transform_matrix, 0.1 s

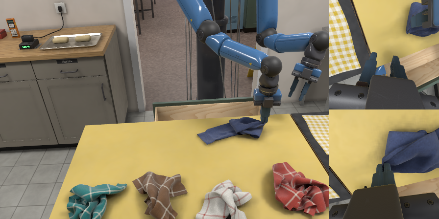R 527 129 860, 0 0 -100, -14 -99 0, 3. L 469 263 920, 24 -35 -91, -45 -87 21, 30. Base. Camera 1492 -210 1547, -84 -4 -54, -1 100 -7
right matrix: 0.990 -0.140 0.000 0.527 -0.140 -0.990 0.004 0.129 -0.001 -0.004 -1.000 0.860; gripper: 0.003
left matrix: 0.862 -0.446 0.241 0.469 -0.352 -0.869 -0.348 0.263 0.365 0.215 -0.906 0.920; gripper: 0.030
base: 0.000 0.000 0.000

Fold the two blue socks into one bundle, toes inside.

right matrix: 0.990 -0.140 0.000 0.527 -0.140 -0.990 0.003 0.129 -0.001 -0.003 -1.000 0.858; gripper: 0.000
